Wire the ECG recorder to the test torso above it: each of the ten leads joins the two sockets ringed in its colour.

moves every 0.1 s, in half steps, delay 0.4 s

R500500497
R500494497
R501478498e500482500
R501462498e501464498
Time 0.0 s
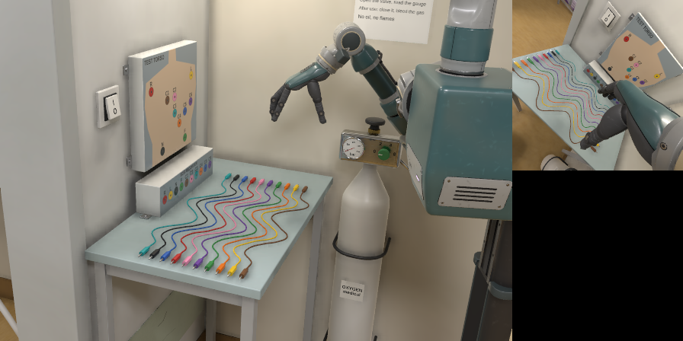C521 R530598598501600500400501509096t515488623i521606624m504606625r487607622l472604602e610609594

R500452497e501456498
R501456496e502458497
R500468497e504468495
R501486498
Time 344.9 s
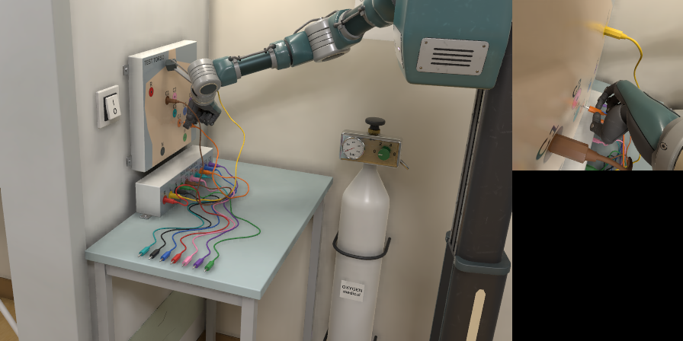C521 R462621644464591518540498591000t517535606i520555608m507545562r490543556l478542551e547553619

hold
R499496499
R501496499
R507496496
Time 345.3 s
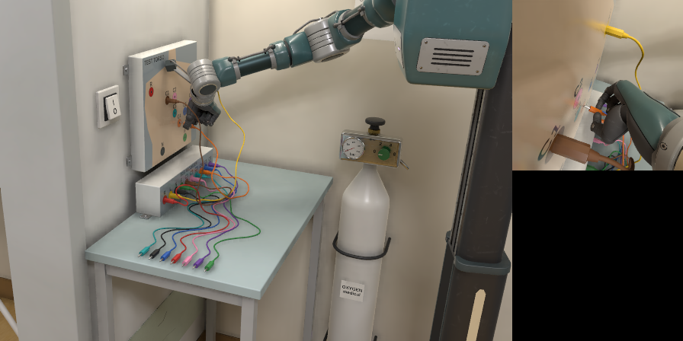C521 R462621644464591518540498592000t516535606i519555608m507545562r490543556l478542551e547553619

R511496494
R514496495
R514498495t502511495i502489493
R511498494t501506497i501492495
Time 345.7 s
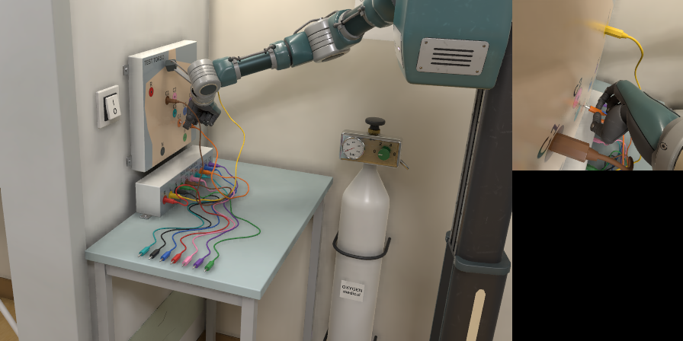C521 R462621644463591518540498592000t517535606i519555608m507545562r490543556l478542551e547553619

hold
hold
Rt501507497
hold
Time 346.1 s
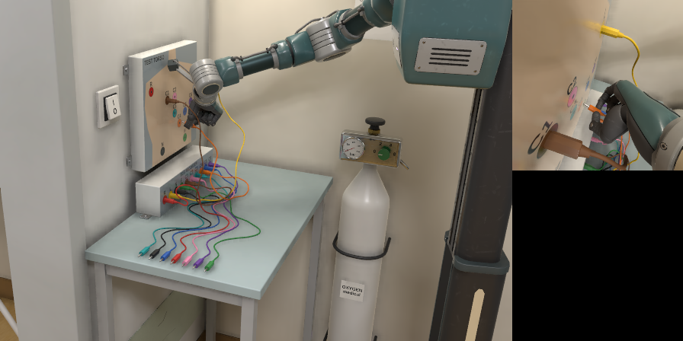C521 R463621643463591518540499592000t519535606i519555608m507545562r490543556l478542551e549553620

hold
hold
hold
R503496497
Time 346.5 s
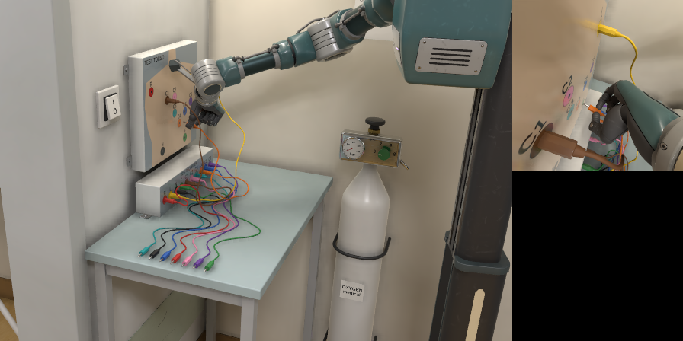C521 R464621643463591518540498592000t519535606i519555608m507545562r490543556l478542551e549553620

hold
hold
R503498497
hold
hold
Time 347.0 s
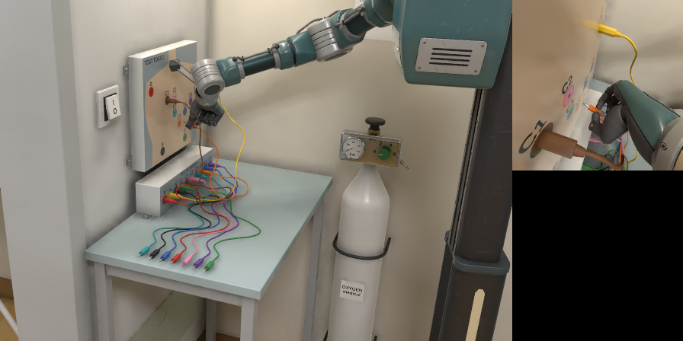C521 R464621643463591518540498592000t519535606i519555608m507545562r490543556l478542551e549553620

R501498496500494500500
R501498496501488501500
R501496496501484501500
R501496496500484500500
R500496494500484500500
R501498496503486500500
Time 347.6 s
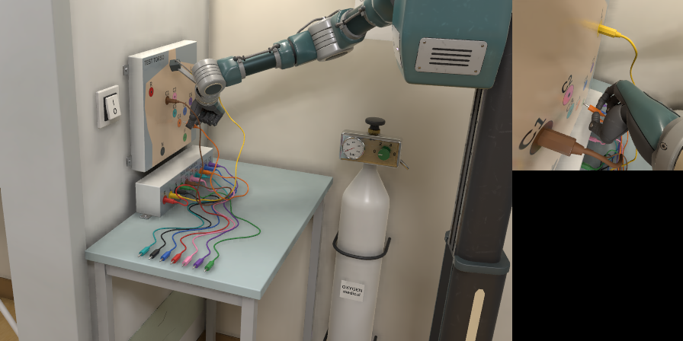C521 R464621643463591517538499593000t519535606i519555608m507545562r490543556l478542551e550553621

R499500499
R493502501500498500500
R490500501
R493498501
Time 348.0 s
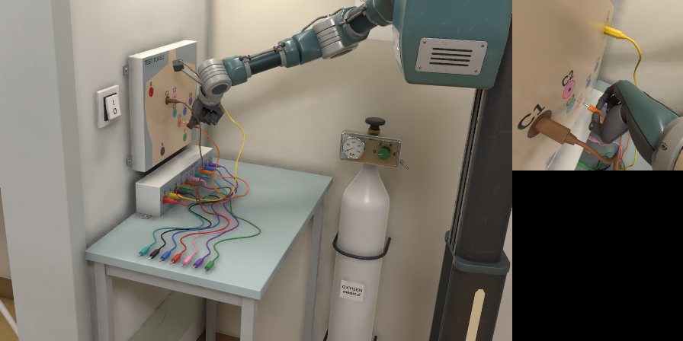C521 R464620642461591513527498596000t519535606i519555608m507545562r490543556l478542551e553551622

R497496500
R500494497
R500494494
R499494496t500507497i502492495
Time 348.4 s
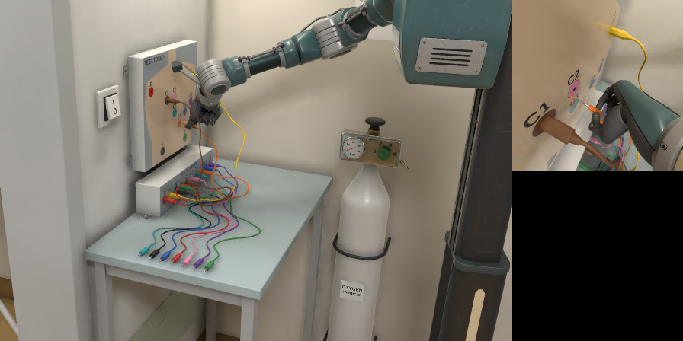C521 R462621643461591512525498597000t519535606i519555608m507545562r490543556l478542551e552552622

R497496497
R497498500
R496500501e493494499
R496500501t501509497i501490494
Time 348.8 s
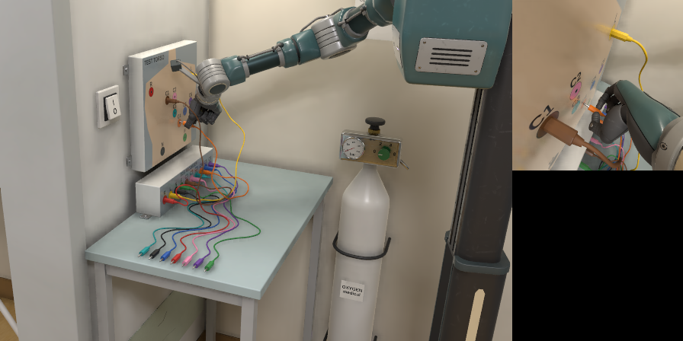C521 R462620643461591512525498597000t519535606i519555608m507545562r490543556l478542551e552552622

R494498500t501510496i501489493
Rt502512495i502488492
Rt503513493i502486490
Rt504515492i500485489
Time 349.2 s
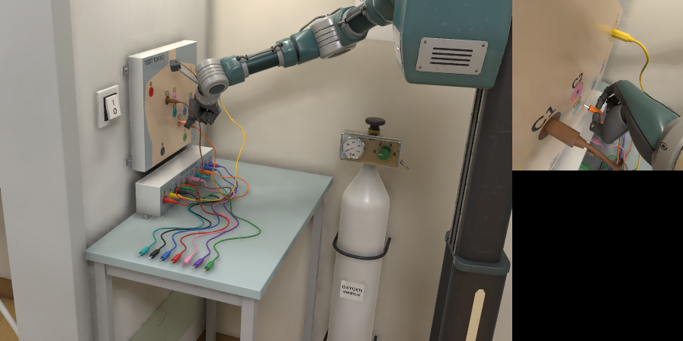C521 R461620643461591512525498597000t518535606i519555608m507545562r490543556l478542551e551551622

R501498499i502484488
hold
hold
hold
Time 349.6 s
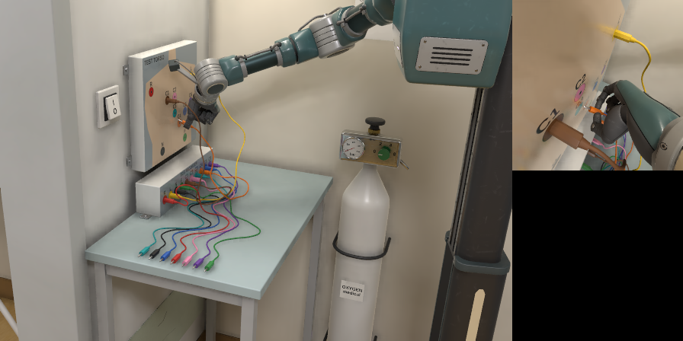C521 R460620643461591512525498597000t516535606i520555609m507545562r490543556l478542551e550551622

R504498499
R509498497
R513498496
R516500493
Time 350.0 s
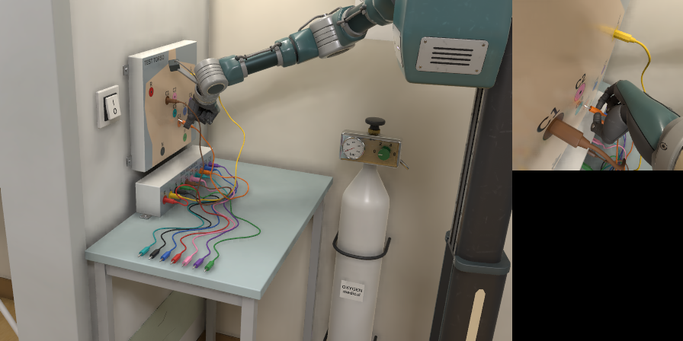C521 R460620643461591512525498597000t516535606i519555608m507545562r490543556l478542551e550551622

R516500493t502511495i502489492
R513498493t501507497i501493495
Ri501492495
R506498497
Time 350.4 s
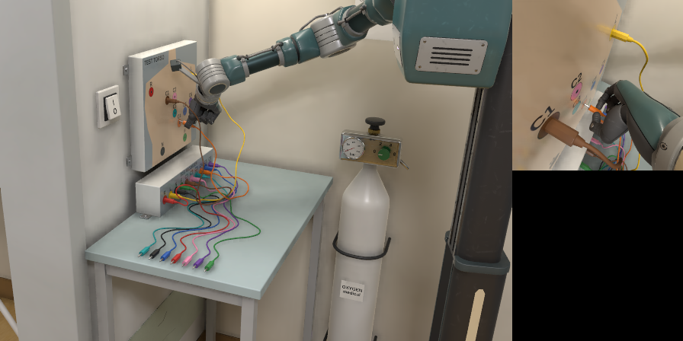C521 R462620643461591512525498597000t519535606i519555608m507545562r490543556l478542551e552551622

hold
R503498497
hold
hold
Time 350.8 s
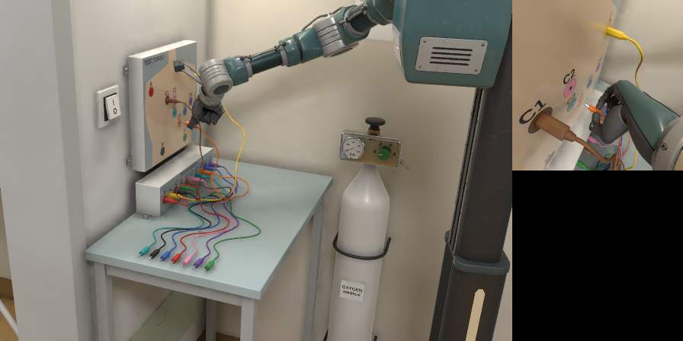C521 R463620642461591512525498597000t519535607i519555608m507545562r490543556l478542551e553550623

R501498496500498500500
R500498497
R497500500
R494502503
R491500503
R494498503
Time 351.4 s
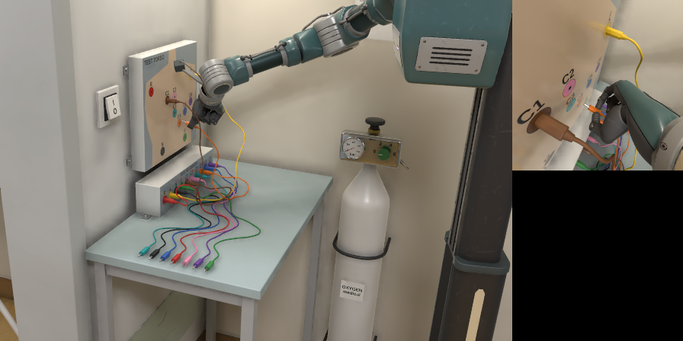C521 R464620642461591512525498597000t519535607i520555608m507545562r490543556l478542551e553550623

R497496500
R499494496
R499494496
R499494496
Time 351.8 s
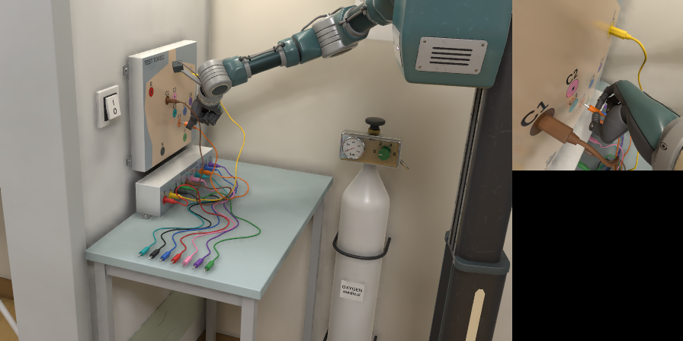C521 R462621643461591512524498597000t519535607i520555608m507545562r490543556l478542551e552551622

R499496499
R497498500
hold
R494500500t501508496i501490493
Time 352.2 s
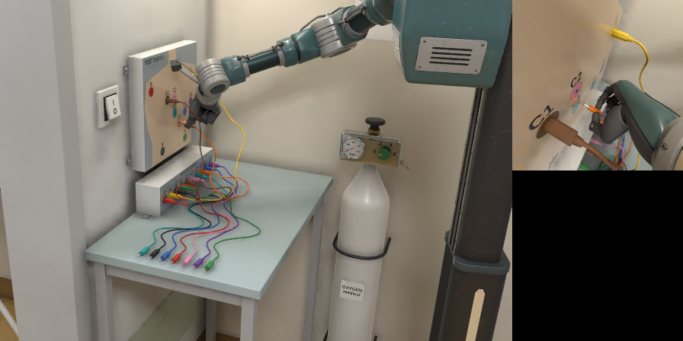C521 R461620643461591512524498597000t519535607i520555608m507545562r490543556l478542551e552551622

Rt502510495i502489492
Rt502512495i502488492
R497496500t503514494i503487491
Rt503515493i503485490
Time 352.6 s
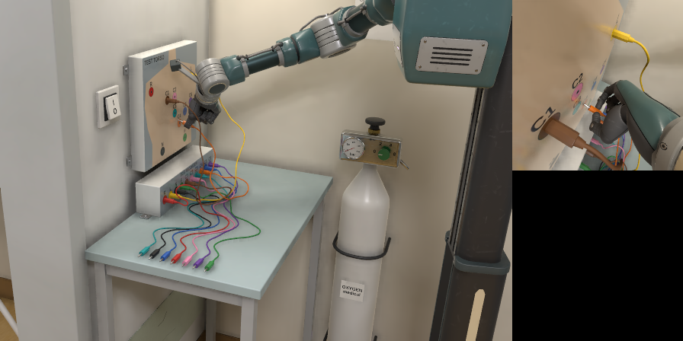C521 R461620643461591512524498597000t518535607i520555608m507545562r490543556l478542551e551551622

Rt503515492i503485488
hold
R497496497501500501500t504518490i504482486m500500501
R497494497501506504500t505526483i506476478
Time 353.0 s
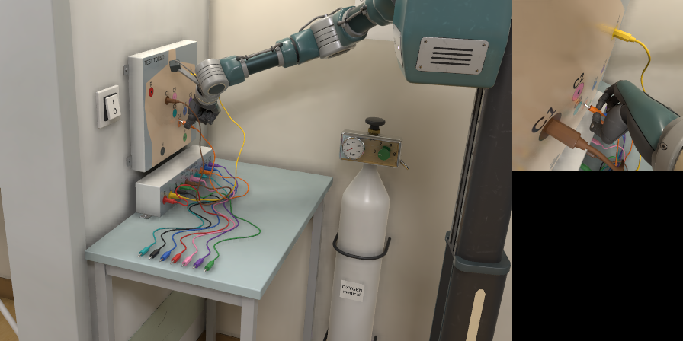C521 R461621644461591512524498597000t518535606i519555608m507545562r490543556l478542551e551551622

R496492496501512507500t505527482i506475477
R496494499503514509500t505527482
R496494499503516509500i507474477
R493494499501516510500
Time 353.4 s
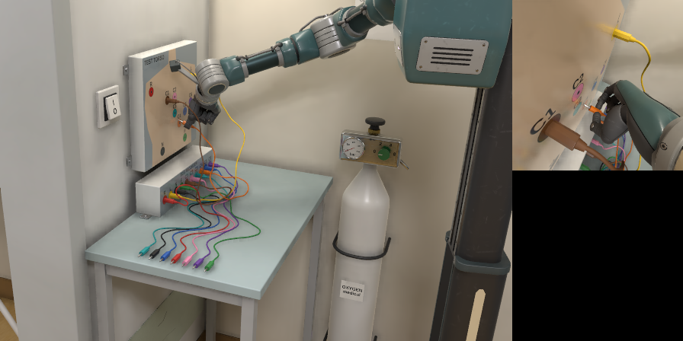C521 R461621644461591512524498597000t517535606i519555608m507545563r490543556l478542551e551551622

R489494500501516510500
R487496501
R486496503
R484496501
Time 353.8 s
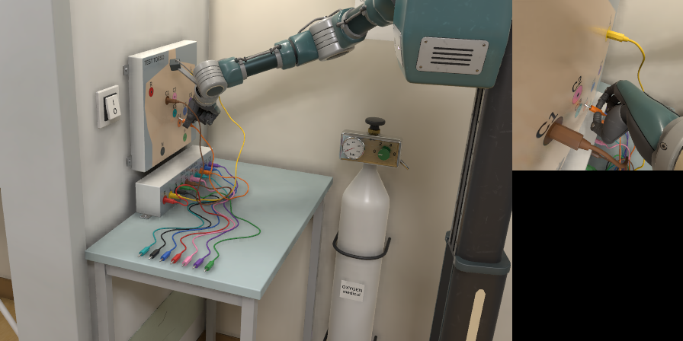C521 R460620643457589517533498594000t517536606i519555608m507545563r490543556l478542551e550553620

R483496500
R483496500
R487498501
R493498501t506520487i505480485m500500499
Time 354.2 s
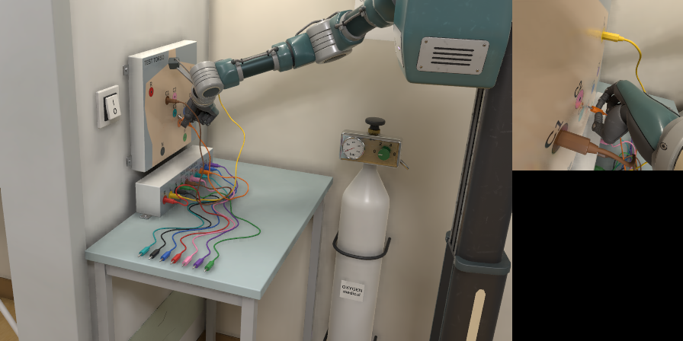C521 R459619644455587521540498592000t514537605i519556609m507545563r490543556l478542551e548554619

R497496500t505517490i504484489
Rt505519487i504482486
Rt506523484i505480483
Rt507526481i506478480
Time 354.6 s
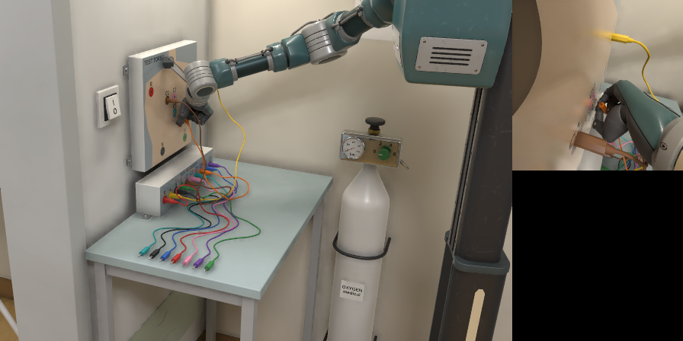C521 R455619644455587521539499592000t515540604i520550606m507545563r490543556l478542551e545554617

R497498500i506478479
Rt507523483i505480482
Rt506519487i504483486m500500501r499500501l501499501
R496500501t506518488i504484487m500500502
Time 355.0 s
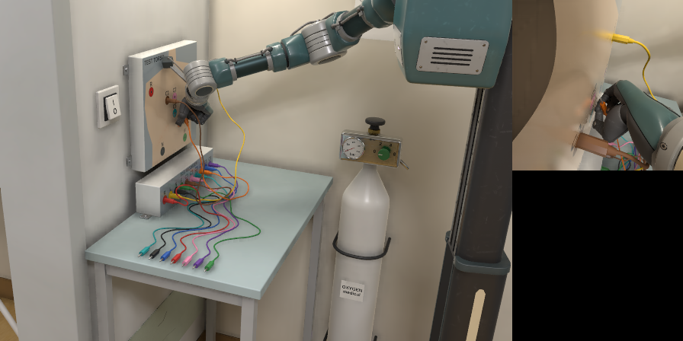C521 R455619644455587521539499592000t515541605i520549607m507545562r490543556l478542551e545554617

R494502506r500499501
R494504506t506519488
R493504507t506521486i504482485
R493504507m500500499r500501499
